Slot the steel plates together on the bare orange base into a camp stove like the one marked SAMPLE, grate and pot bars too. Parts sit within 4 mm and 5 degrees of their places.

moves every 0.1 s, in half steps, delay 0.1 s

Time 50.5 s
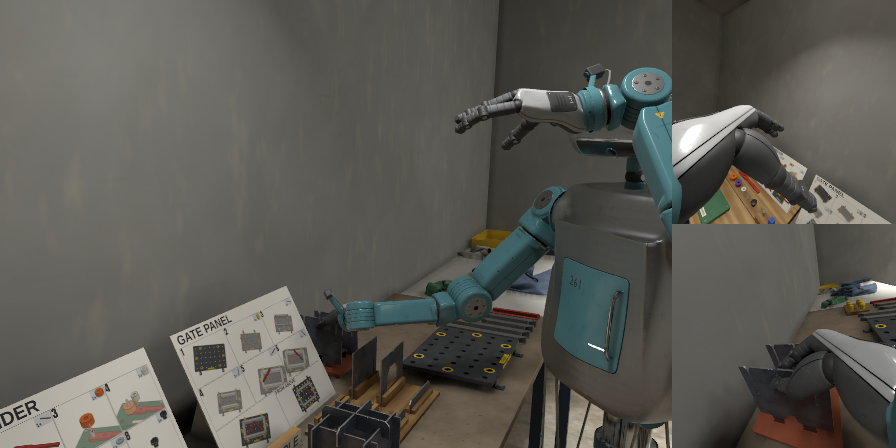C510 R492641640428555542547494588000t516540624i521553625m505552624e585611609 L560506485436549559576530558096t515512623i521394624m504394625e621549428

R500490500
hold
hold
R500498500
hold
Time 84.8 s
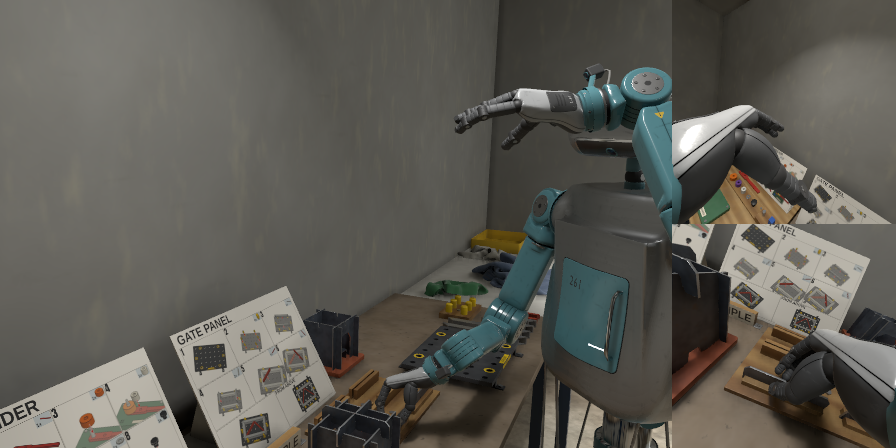C510 R533664549473592473417491555010t515535625i521560625m505560625e607625610 L560506485436549559576530558096t515512623i521394624m504394625e621549428

Rt500505500i500495500m500495500
Rt500505500i500495500m499495500
Rt500505500i500495500m499495500
Rt500501500i500495500m500500499
Rt501514495i500493497m501496498
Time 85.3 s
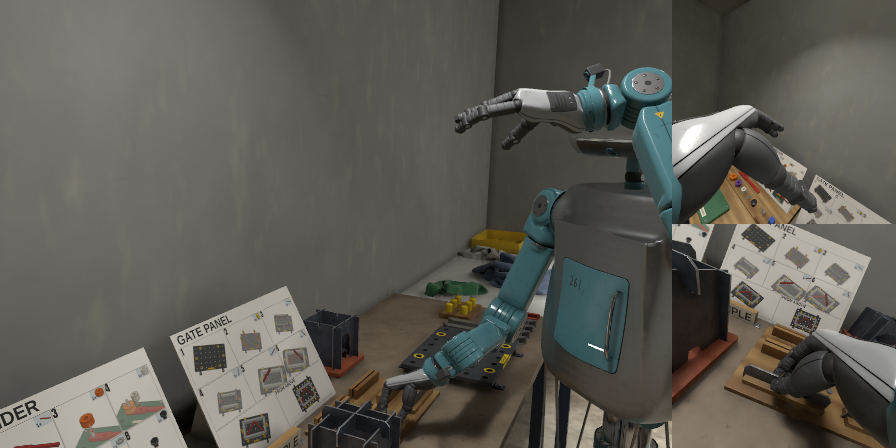C510 R532664549472592473417491555001t515539625i521554626m504555626e607625610 L560506485436549559576530558096t515512623i521394624m504394625e621549429

R501504502t503527488i499486493m501492496
Rt503529487i499485492m500490496
Rt503526487
Rt504529485i498482491m500489494
Rt504532483i497481490m501489494
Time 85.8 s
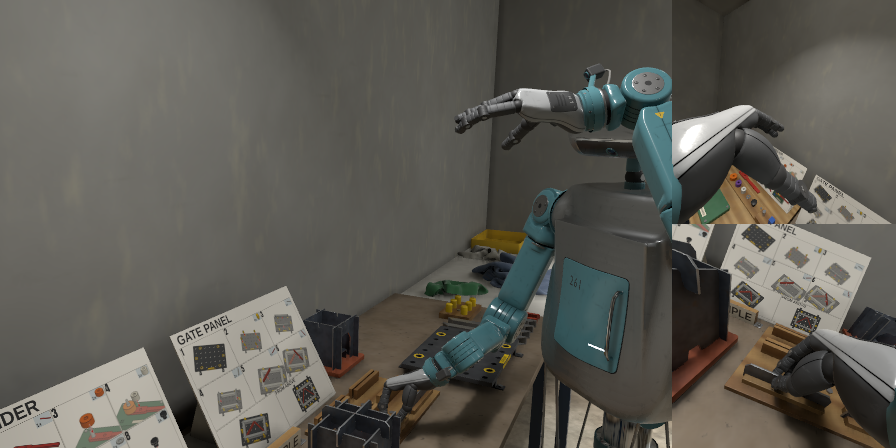C510 R533664549472592473417491554000t515542624i523553625m503555625e608625610 L560506485436549559576530558096t515512623i521394624m504394625e621549428

R500494500t504533482i497480489m502488494
R500482500
R494466511t505530485i499481491m501489495
R486456532t503523490i499486494m499491496
R477450558499500498500t503525488i499484493m499491495
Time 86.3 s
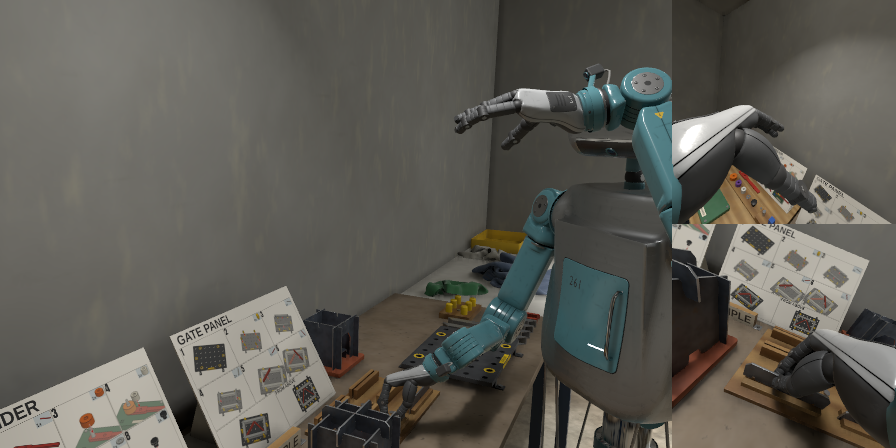C510 R532659551473592473417491555000t515542624i520554625m505555625e607624612 L560506485436549559576530558096t515512623i521394624m504394625e621549429

R470450578498500496500t504528486i499482491m500490495e483484562
R465450591495500493500t505531483i500479489m501489494e481476571
R461450597494500492500t505533483i499478489e481472573
R460452600496500491500t504533482i495480490e482470571
R461454602496500491500e483468568
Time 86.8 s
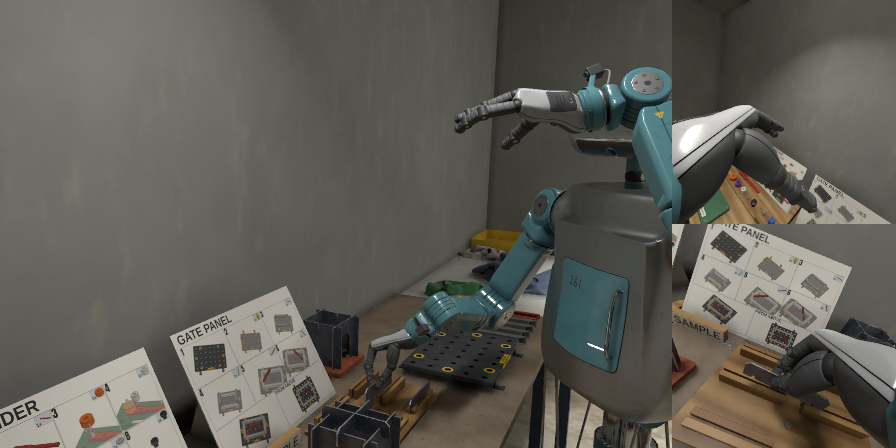C510 R524647572477593470416497555000t516542624i521553625m505554625e602618629 L560506485436549559576530558096t515512623i521394624m504394625e621549428

R461454602497500493500e484464565
R461456602498500494500e488462564
R461458602e493460560
R461460602e496460556
R462462603502502504500e501460554
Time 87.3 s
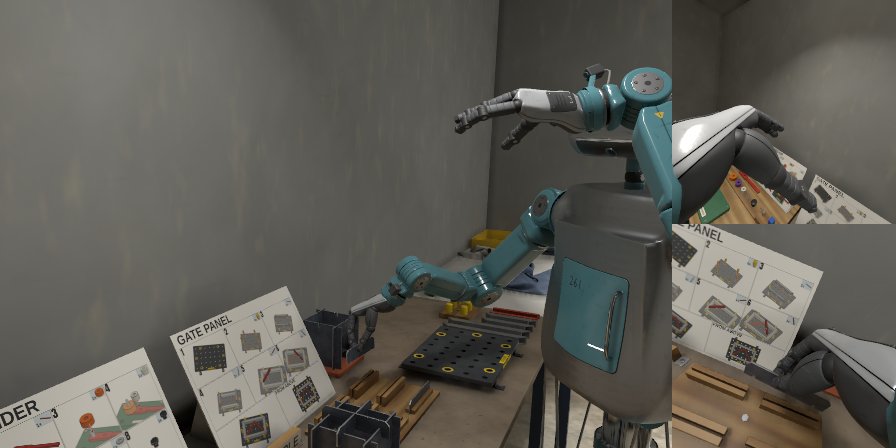C510 R513635599482593467416503555000t516542624i522554625m505554625e600608646 L560506485436549559576530558096t515512623i521394624m504394625e621549429

R462466603503502507500
R462468603506500508500
R462470605506500508500
R462476605504500509500
R462482603504500509500
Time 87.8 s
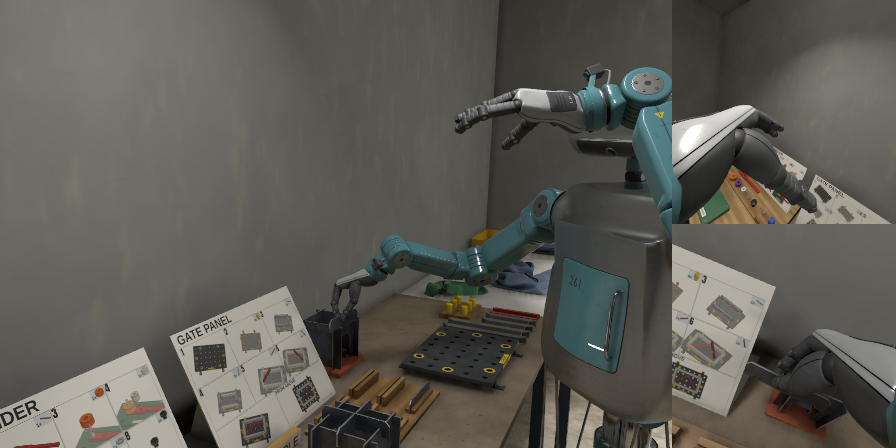C510 R503627627476593470416496555000t516542624i522554625m505554625e601599657 L560506485436549559576530558096t515512623i521394624m504394625e621549428

R464492594505500507500
R471504580504500505500
R479514557
R488520533501502502500
R496520515
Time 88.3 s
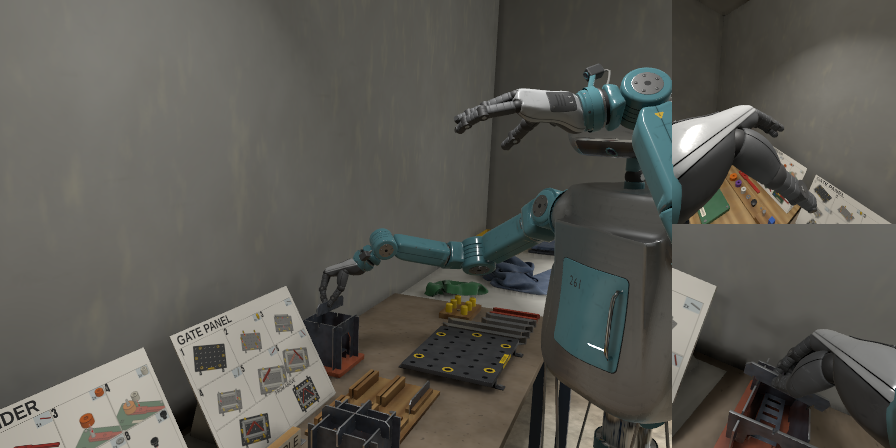C510 R495627647473592472416491554000t516542624i522554625m505554625e601595660 L560506485436549559576530558096t515512623i521394624m504394625e621549428

R498514505
R498508501
hold
hold
hold
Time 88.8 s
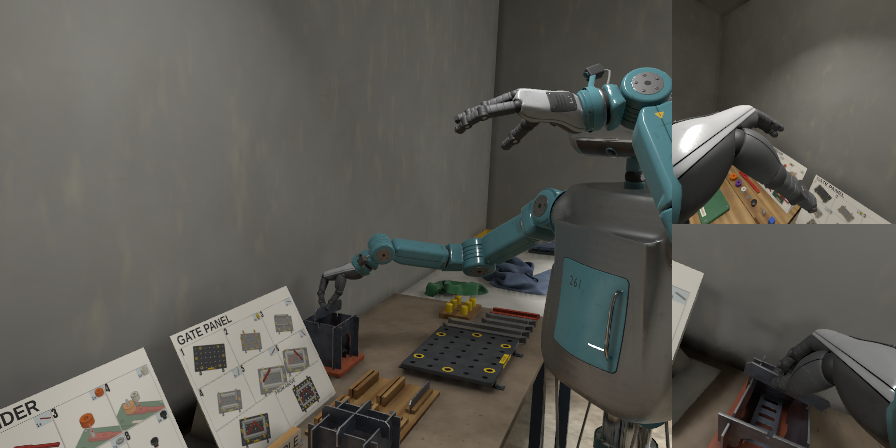C510 R495630648472592473417491555000t516542624i522554625m505554625e601596659 L560506485436549559576530558096t515512623i521394624m504394625e621549429

Rt505532483i497478489
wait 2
R502500499502498499500
R502502499501494497500
R502504499503492497500
R500504500503492497500
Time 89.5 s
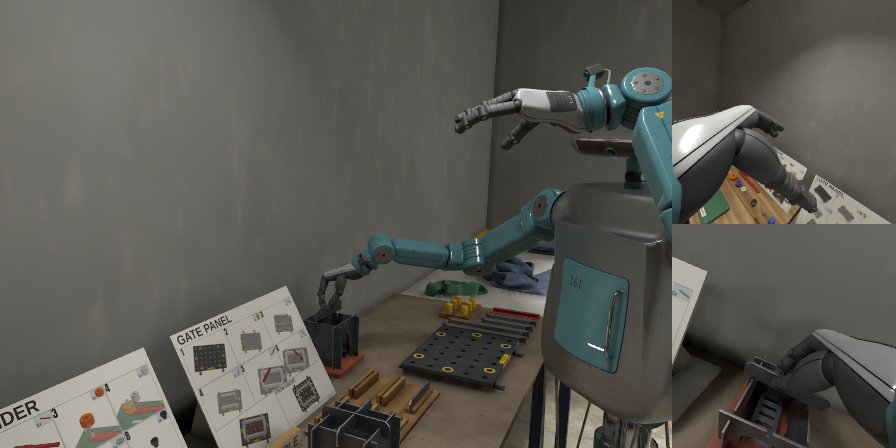C510 R495630648474593473415491552000t516542624i522553625m505554625e601595660 L560506485436549559576530558096t515512623i521394624m504394625e621549429

R499510498
R499516498501498497500
R502516499
R500512500
hold
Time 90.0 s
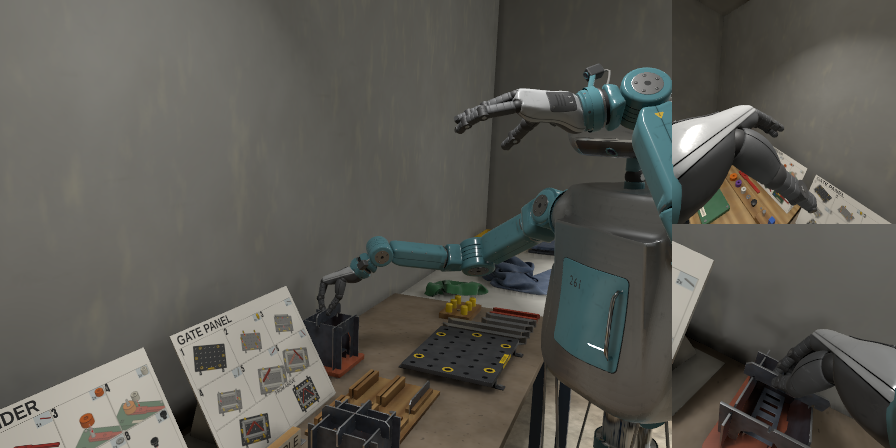C510 R495634648477593473414493550000t516542624i522553625m505554625e600596659 L560506485436549559576530558096t515512623i521394624m504394625e621549429

R500502500
hold
hold
R501506502
R501514502
R500516500
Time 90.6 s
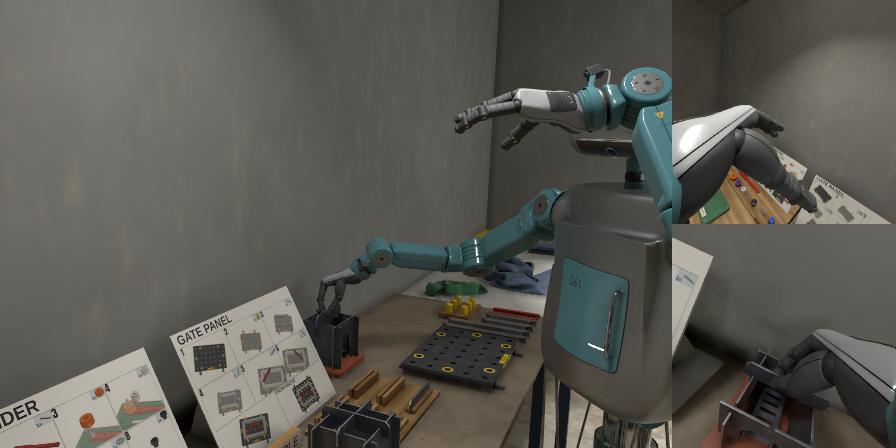C510 R495635648476593473414492550000t516542624i522553625m505554625e600596659 L560506485436549559576530558096t515512623i521394624m504394625e621549428

R499512498
hold
hold
hold
hold
Rt504525488i498483491m500491495
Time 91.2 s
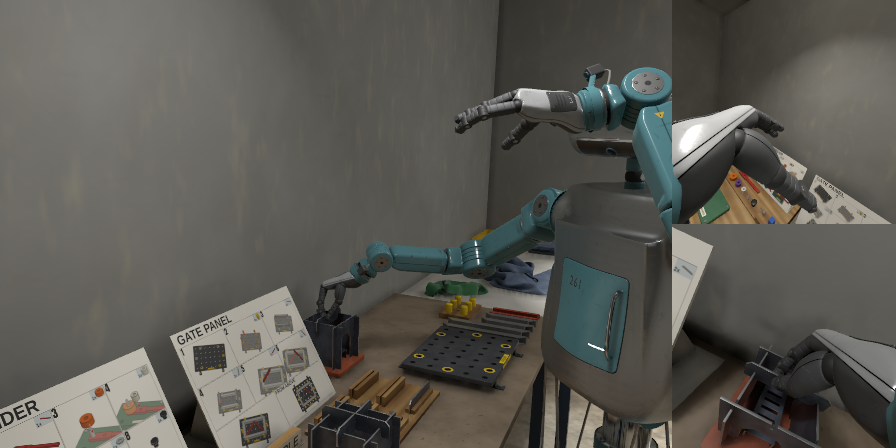C510 R495637648476593473414492550000t516542624i522553625m505554625e600597658 L560506485436549559576530558096t515512623i521394624m504394625e621549428

Rt501509497i499494498m500497499
Rt500499500i501500500m500501500
Rt501499500i503501500m500501500
Rt500499500i501502500m500502500
Rt500499500i501502500m500502500
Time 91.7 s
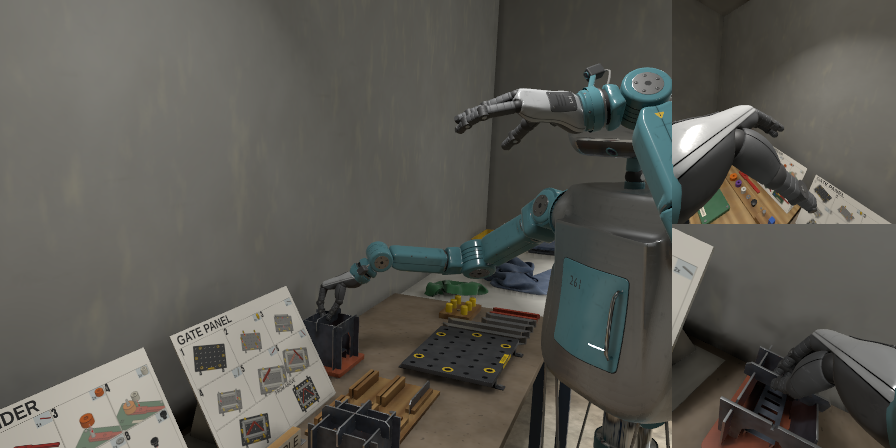C510 R495637648476593473414493550001t516539625i521555625m504556625e600597658 L560506485436549559576530558096t515512623i521394624m504394625e621549429

Rt500494500i501506500m500506500
Rt500490499i500508500m500507500
Rt500492500i499505500m500505500
hold
Rt499499500
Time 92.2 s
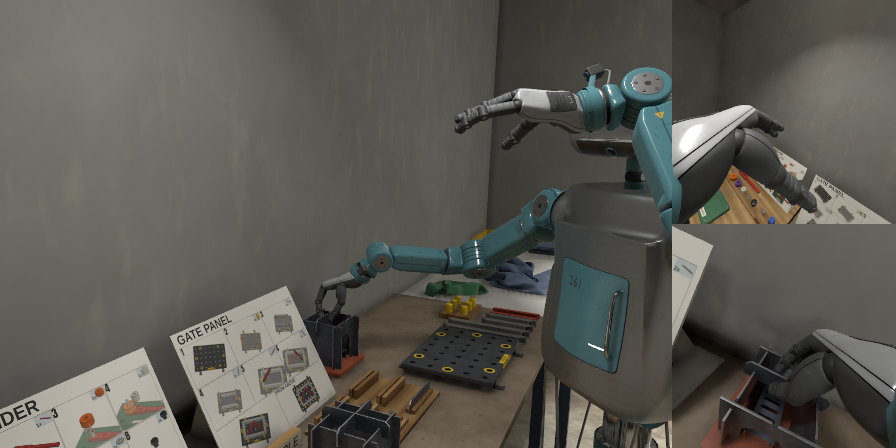C510 R495637648477593473414493550017t516531624i521563625m504563625e600597658 L560506485436549559576530558096t515512623i521394624m504394625e621549429

hold
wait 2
R500480500e500486511
R504462498
R516458487498500501500
R535468470496500502500
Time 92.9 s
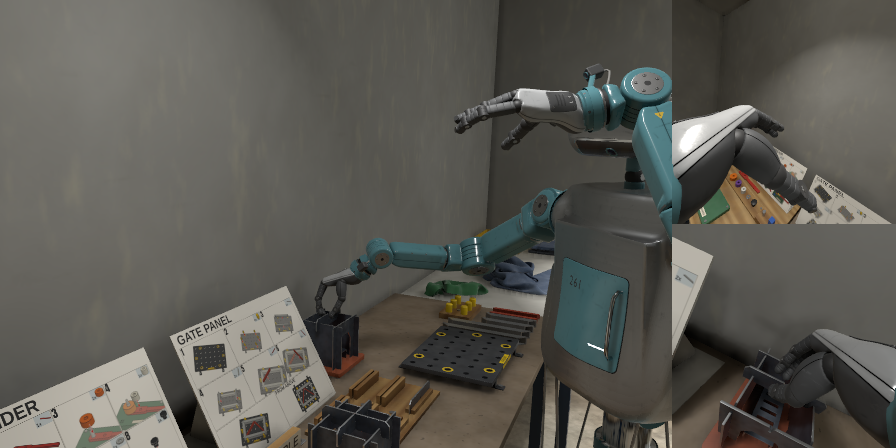C510 R496632647476593473414492550018t515531624i521563625m504563625e601594661 L560506485436549559576530558096t515512623i521394624m504394625e621549429

R556484454493500505500
R573500441488502507500
R580512433482502508500
R581516430478502509500
R581518430482502510500
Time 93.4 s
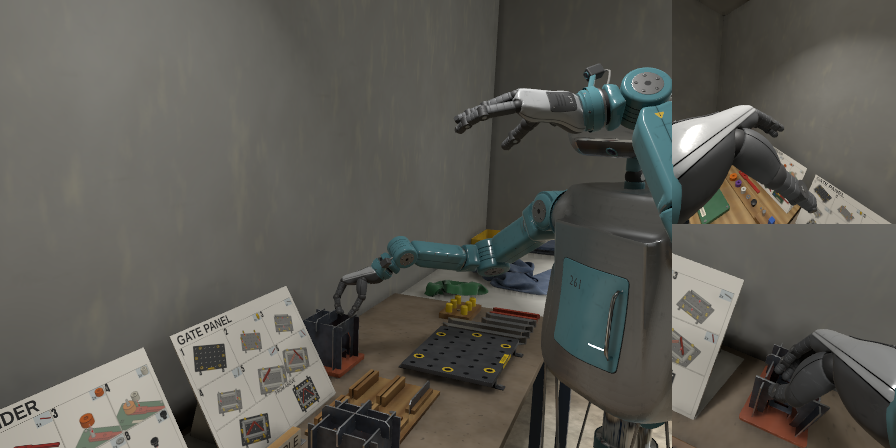C510 R512630633470588464415493552018t515531624i521563625m504563625e618600664 L560506485436549559576530558096t515512623i521394624m504394625e621549428

R581520430485502506500
R579524431
R579526431500502500500
R578528428507502497500
R576528428512502493500
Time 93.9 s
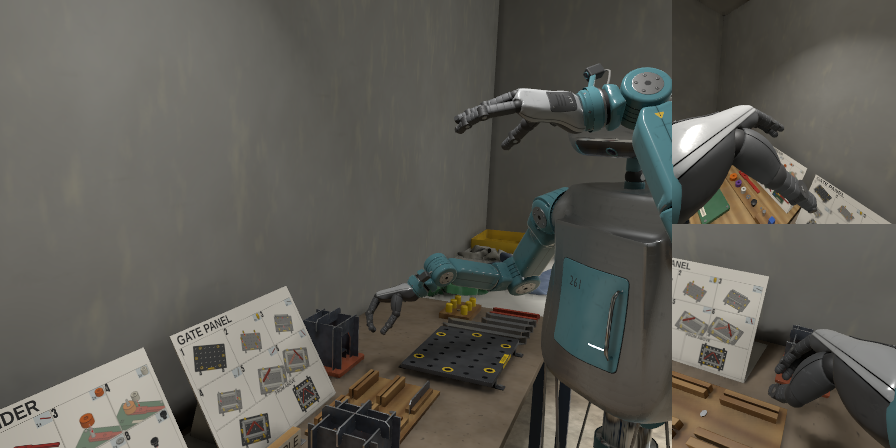C510 R533636615466584459416493554018t515531624i521563625m504563625e635612655 L560506485436549559576530558096t515512623i521394624m504394625e621549429

R574530429516500491500e527530460
R571534433518502490500e523528457
R563536443514502492500e525526457
R551536452511500495500e527522462
R538536466
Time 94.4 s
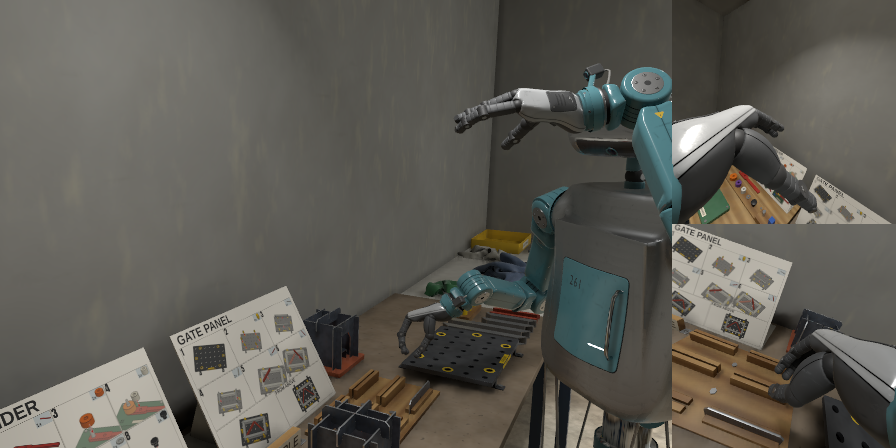C510 R552645598471591471417491555018t515531624i521563625m504563625e642619644 L560506485436549559576530558096t515512623i521394624m504394625e621549428

R524530479503500497500
R511522491
R503514497
hold
R500502500
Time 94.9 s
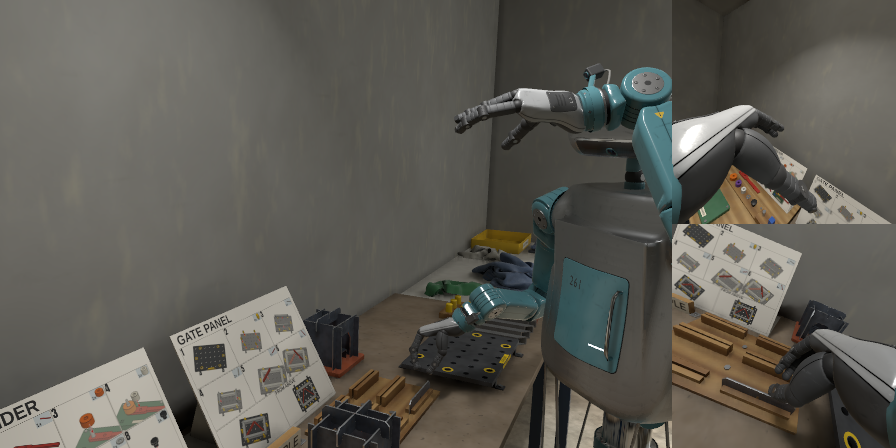C510 R556651594473592473417491555018t515530624i521563625m504563625e645620641 L560506485436549559576530558096t515512623i521394624m504394625e621549429

hold
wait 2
R500516500
R498532501499500503500
R498542501
R500544500
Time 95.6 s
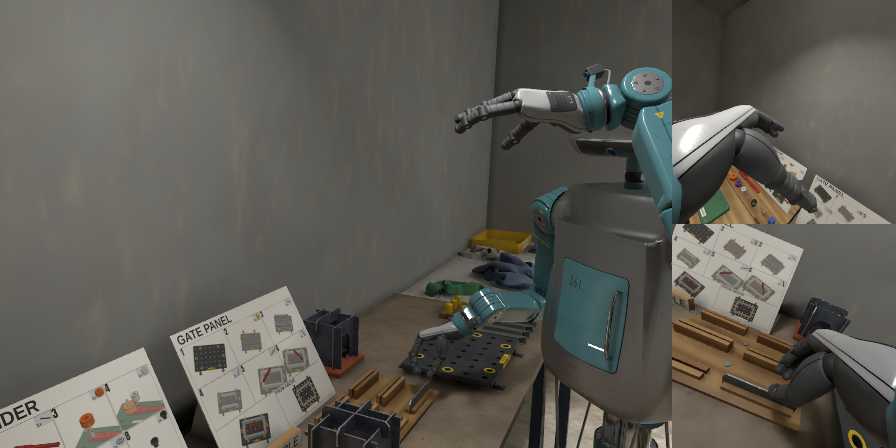C510 R556655594472592473417491555018t515530624i521563625m504563625e647620641 L560506485436549559576530558096t515512623i521394624m504394625e621549429

R500542500
R501536502t500502500i500497500m500497500e501500497
R501526502t500505500i500495500m500495500e498500501
R500516500i500495500m500495500e499500498
R500508500t500504500i500495500m500495500e499500498
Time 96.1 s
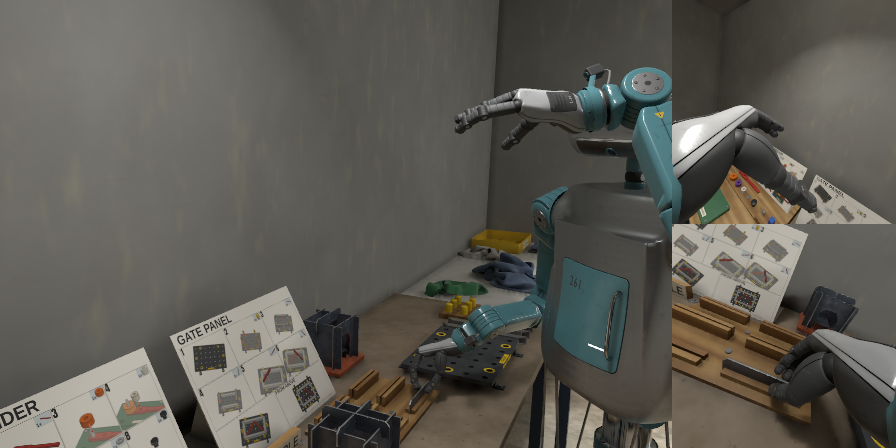C510 R556664594472592473417491555011t515533624i521559625m504560626e648620640 L560506485436549559576530558096t515512623i521394624m504394625e621549429

Rt500504500i500495500m500495500
R502504499t500504500i500495500m500495500
Rt500504500i500495500m500494500
Ri500496500m500495500
Rt501512496i499492497m500497498
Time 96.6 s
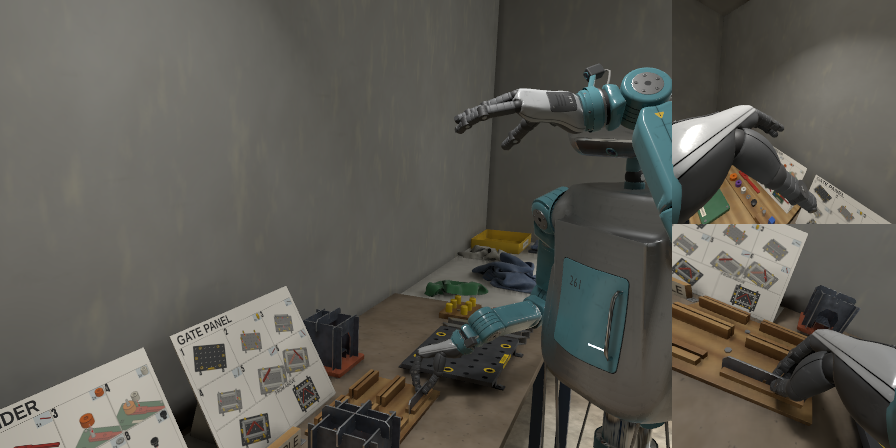C510 R556664594471592473417490555001t515538625i521553626m505554626e648620640 L560506485436549559576530558096t515512623i521394624m504394625e621549429

Rt503524489i498485492m500493495
Rt505533482i498479488m500490493
Rt505531483
Rt505531484i500478489m501489495
hold
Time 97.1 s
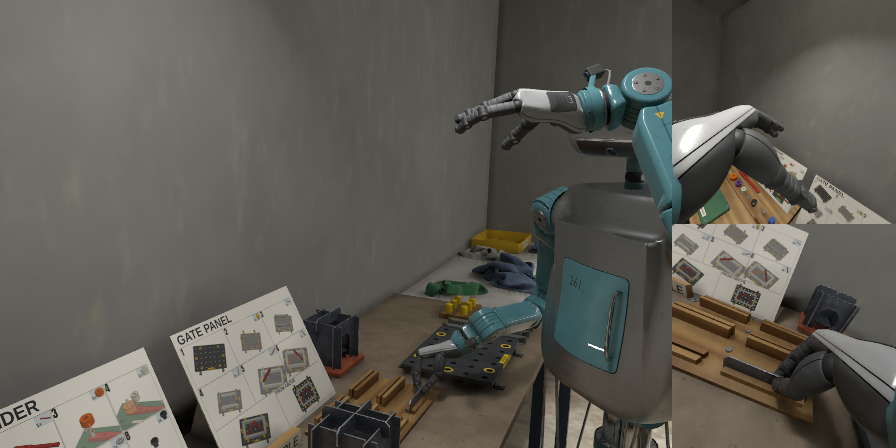C510 R556664594471592472417490555000t515541623i520552625m504553624e648620640 L560506485436549559576530558096t515512623i521394624m504394625e621549428

R502496499
R500484500
R493468505500504500500t504528486i498480490m500490495
R483454516501508502500t503522491i498485493m500492497
R472450527502516504500
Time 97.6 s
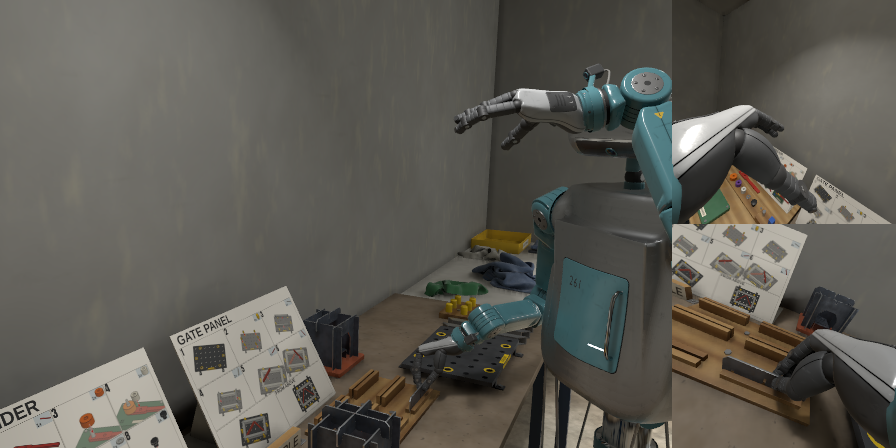C510 R555660595471592473418491556000t515540623i521552625m505553625e647621640 L560506485436549559576530558096t515512623i521394624m504394625e621549428

R467454534503526507500i500484492m500493496
R465458535504532509500t503526488i500482491m500492496e480516469
R466462532505534511500t504529485i502479489m500492495e478518464
R465464535504536514500t505532483i501477488m500491495e477518462
R465466535504536515500i498478489
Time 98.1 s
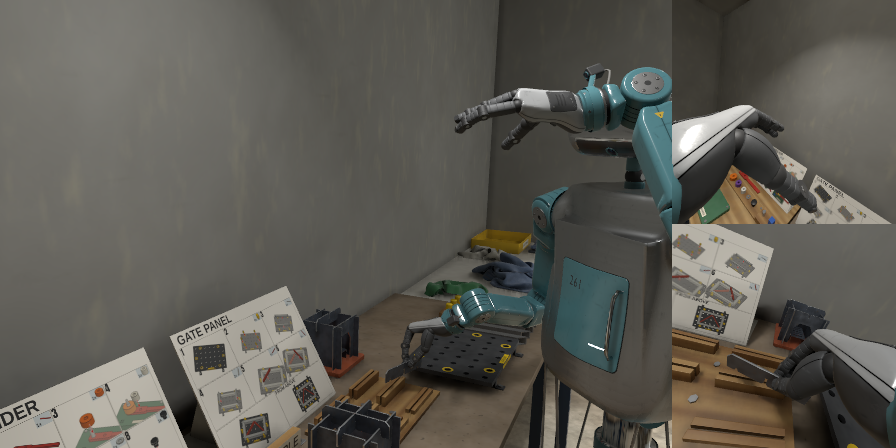C510 R546649604459590485435483574000t515540624i520552625m505553625e642625632 L560506485436549559576530558096t515512623i521394624m504394625e621549428

R465464535503536516500
R465466535503534516500
R461466536500534515500
R459466537499536513500
R459466537496536511500e439504474
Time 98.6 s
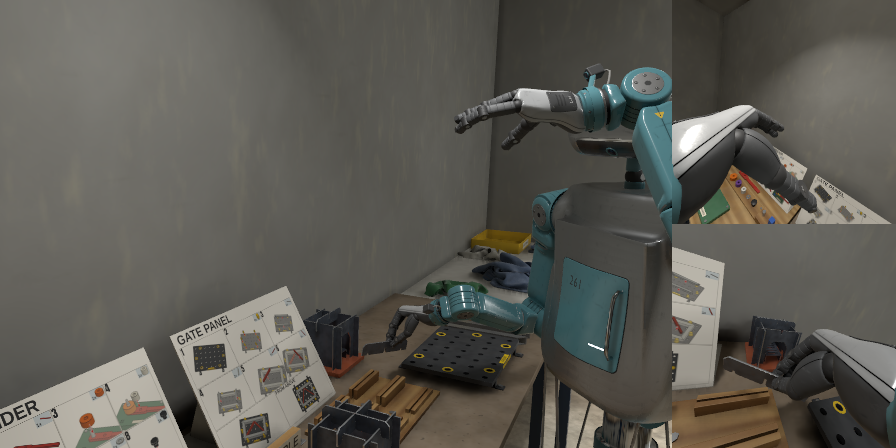C510 R536639614445583501465475590000t515540624i522551625m505553625e632628622 L560506485436549559576530558096t515512623i521394624m504394625e621549428

R458468540494536507500e427496488
R457466542493538503500e421490488
R456466540491538499500e419488478
R456468540490536498500
R456470539489536496500
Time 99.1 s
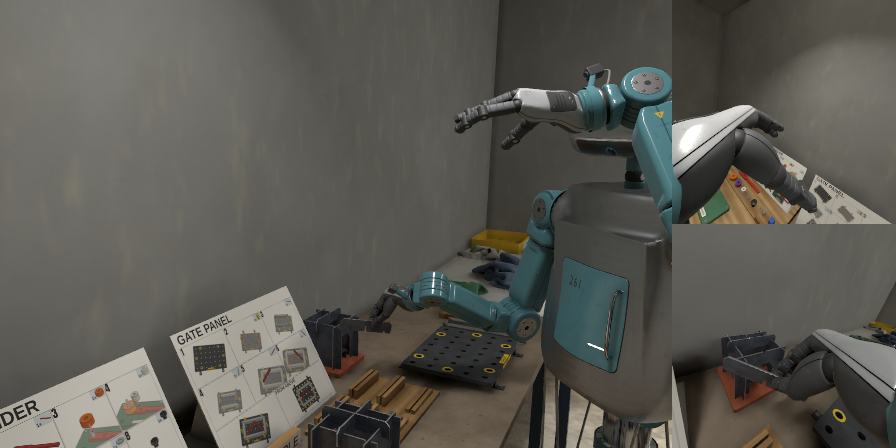C510 R524631625445582515498480598000t515540624i522551625m505553625e612626616 L560506486436549559576530558096t515512623i521394624m504394625e621549429

R456470540488534492500
R456472540489534489500
R455474541489534489500
R455476541491536489500
R455480541492534491500
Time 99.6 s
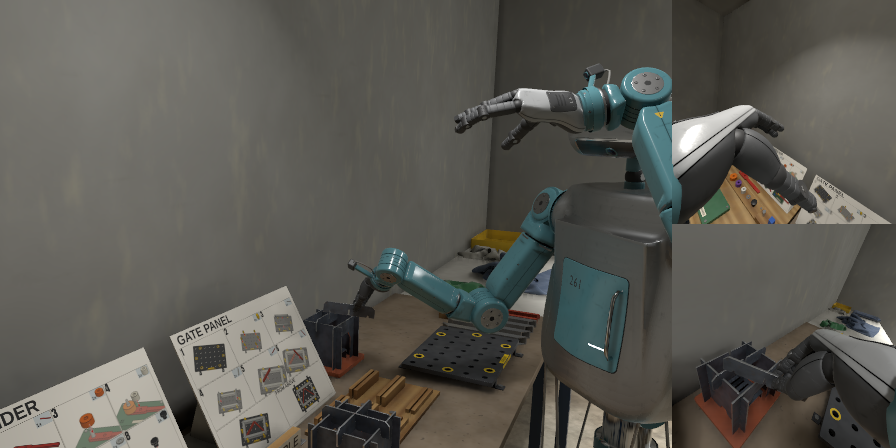C510 R513624636458588522528489595000t515540624i522551625m505553625e589615610 L560506485436549559576530558096t515512623i521394624m504394625e621549429

R455484541493534490500
R456492540494530492500
R459504537498524494500
R469514529498516496500
R484518518499510498500
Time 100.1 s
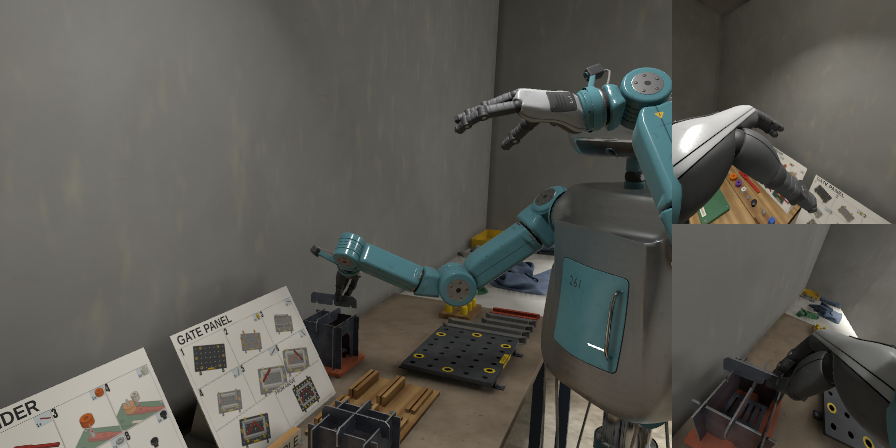C510 R502623647472592527552491585000t515540624i522551625m505553625e572598609 L560506485436549559576530558096t515512623i521394624m504394625e621549429

R492518508
R496514502
R500508500
hold
hold
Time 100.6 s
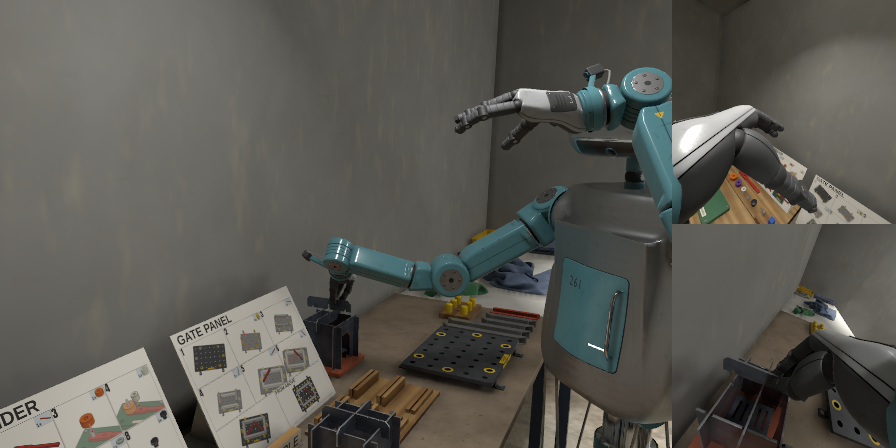C510 R501626649473592528554491583000t515540624i522551625m505553625e572596609 L560506485436549559576530558096t515512623i521394624m504394625e621549429

hold
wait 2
R500502500499500503500t506531484i497478488
R501506502501498506500
R501512502
R500516500
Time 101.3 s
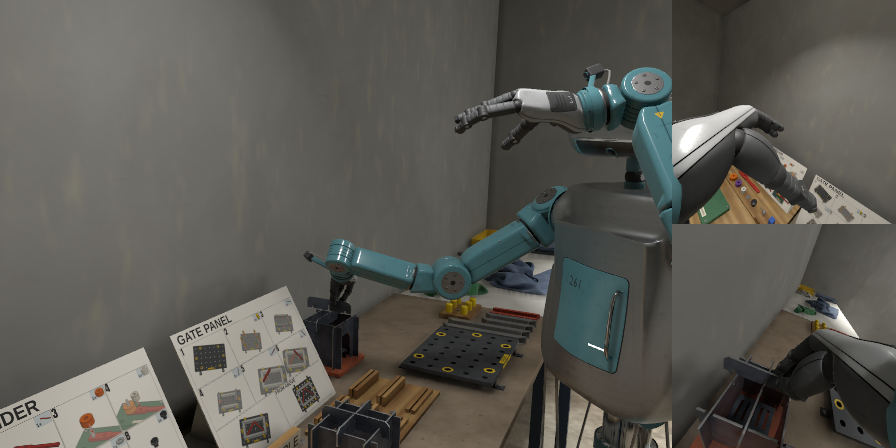C510 R501628649470591528554492584000t515540624i521551625m505553625e573598610 L560506485436549559576530558096t515512623i521394624m504394625e621549429

R499518498
R500520500
R500520500
R500520500
R500516500
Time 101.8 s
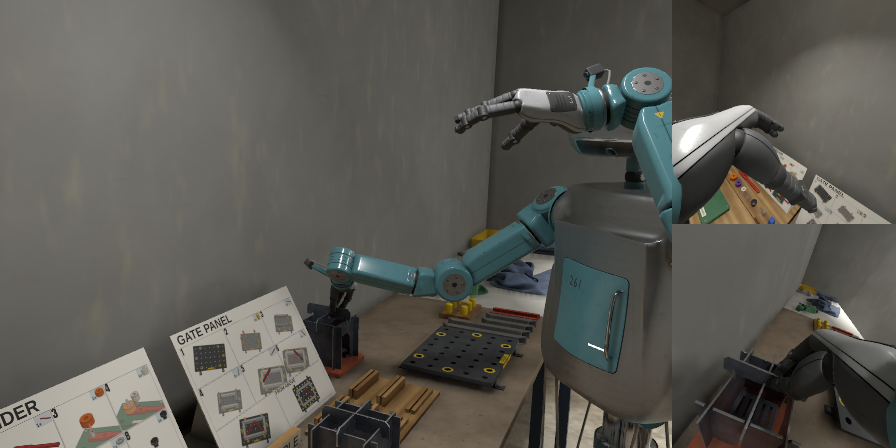C510 R501633649470591528554492584000t515540624i521551625m505553625e574599609 L560506485436549559576530558096t515512623i521394624m504394625e621549429

R500510500
hold
hold
hold
R500506500
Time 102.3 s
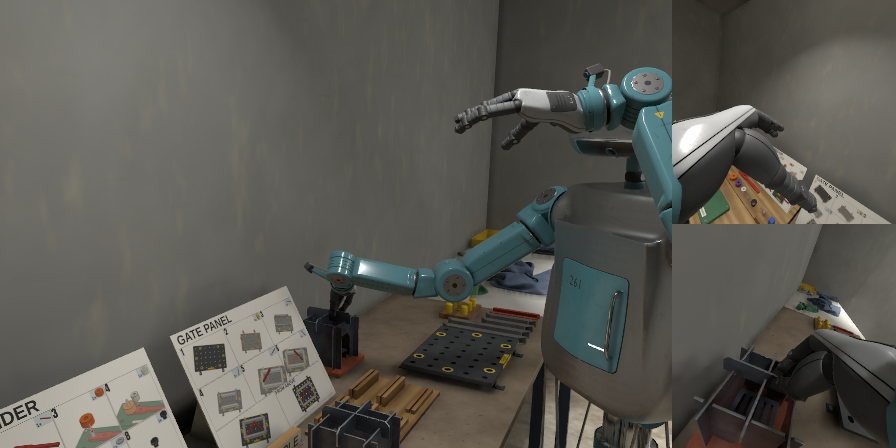C510 R501634649470591528554492584000t515540624i521551625m505553625e574599609 L560506485436549559576530558096t515512623i521394624m504394625e621549429

R500512500
R500514500
R500512500
hold
hold
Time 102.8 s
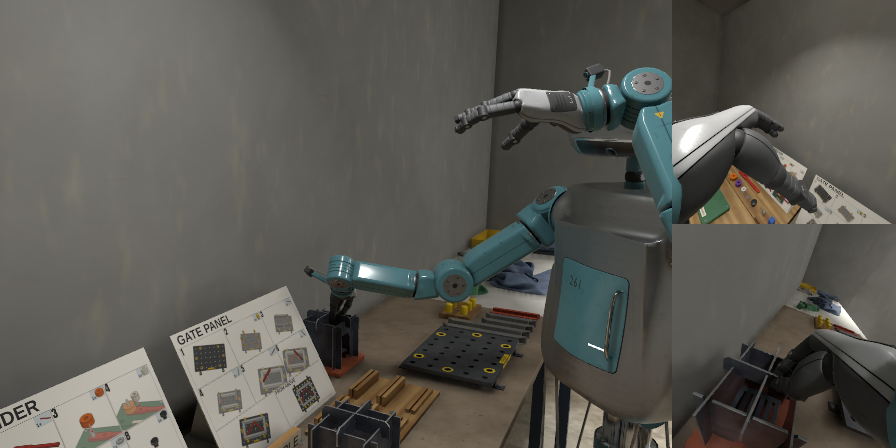C510 R500637649470591528554492584000t515540624i521551625m504553625e574599609 L560506485436549559576530558096t515512623i521394624m504394625e621549429

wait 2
Rt503524489i498483492m500492496
Rt501508497i499494498m500497499
Rt500499500i500501500m500501500
Rt500499500i500501500m500501500
Rt500499500i500502500m500502500
Rt500498500i500502500m500502500
R500500500t500495500i500508500m500506500
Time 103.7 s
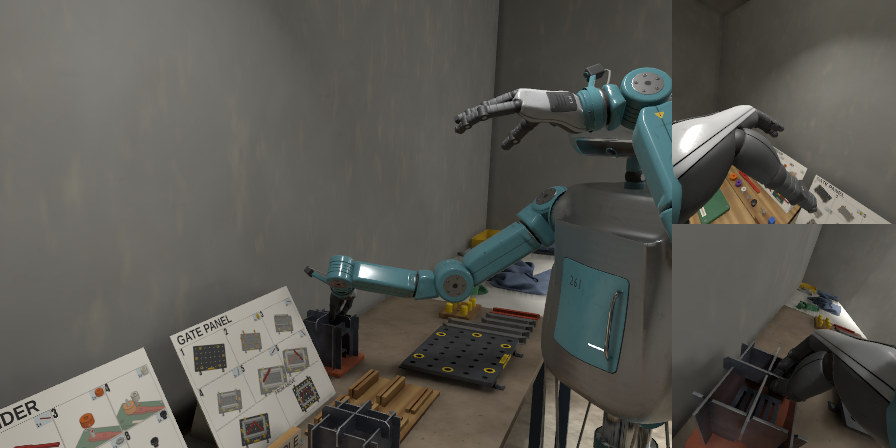C510 R501637649470591528554492584003t515537624i521554626m504555625e574599609 L560506485436549559576530558096t515512623i521394624m504394625e621549429

Rt500492500i500509500m500507500
Rt500495500m500506500
Rt500497500
hold
hold
hold
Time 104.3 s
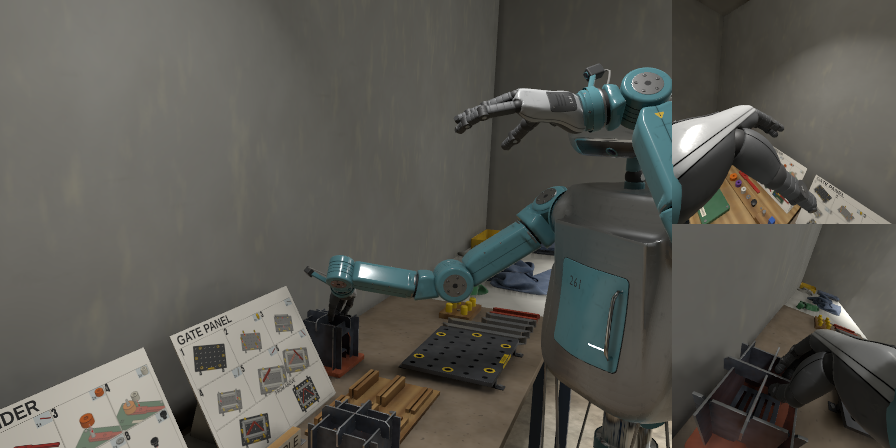C510 R501637649470591528554492584017t515531624i521563626m504563625e574599609 L560506485436549559576530558096t515512623i521394624m504394625e621549429

hold
R500480500
R502460499
R513442494
R523438488501496502500
R530450485499486509500
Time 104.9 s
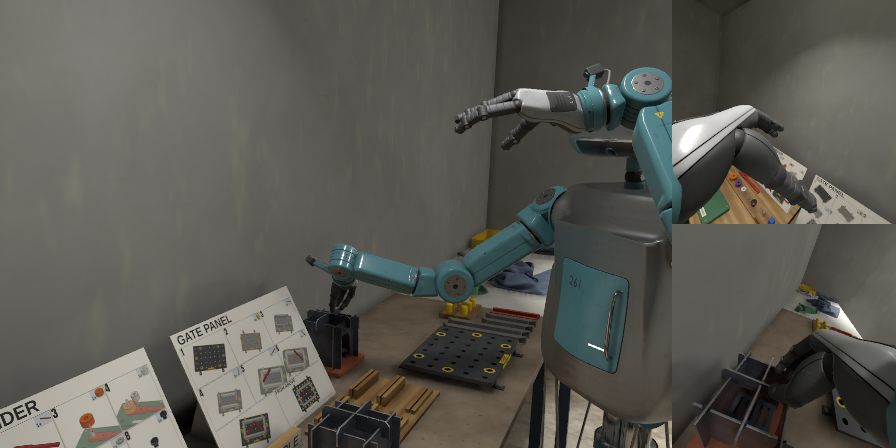C510 R503626647469591527553492585018t515531624i521563626m504563625e575601609 L560506485436549559576530558096t515512623i521394624m504394625e621549429

R537468484500474515500
R541478485501468517500
R541482485501466517500
R539484483501466517500
R539484483501466517500
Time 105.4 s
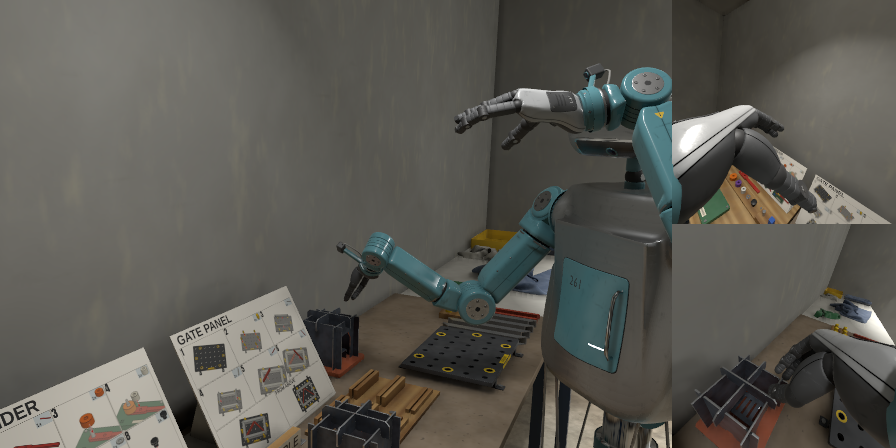C510 R512619643450585516528498596018t515531624i521563626m504563625e592617612 L560506485436549559576530558096t515512623i521394624m504394625e621549429

R539486483499466518500
R539488485500468520500
R539490485502468519500
R538490486501470517500e573522528
R533492486499474513500
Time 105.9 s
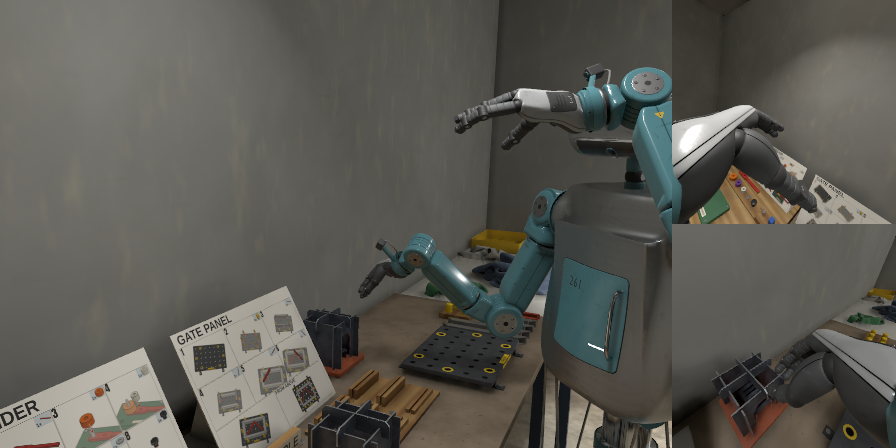C510 R522616638434575499499500600018t515531624i521563626m504563625e612625618 L560506485436549559576530558096t515512623i521394624m504394625e621549429

R528494488500478511500
R522496491499484509500
R518496492500490504500
R511498495
hold
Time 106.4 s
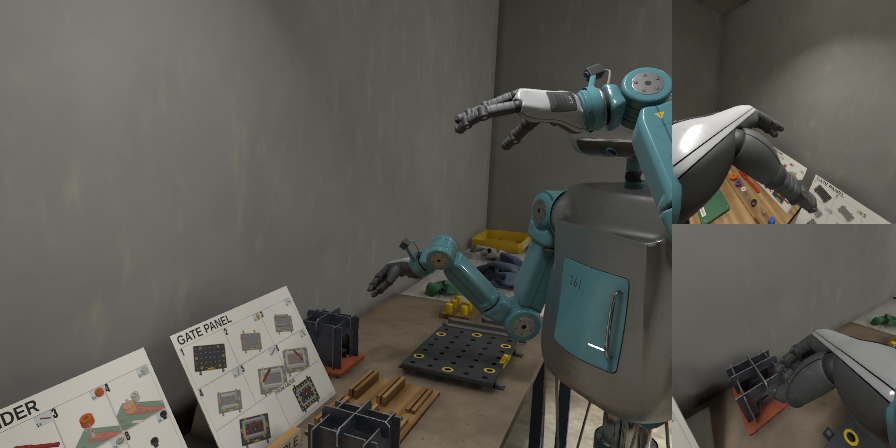C510 R527614635430571490486500599018t515531624i521563626m504563625e621627621 L560506485436549559576530558096t515512623i521394624m504394625e621549428

hold
R500500500
hold
hold
hold
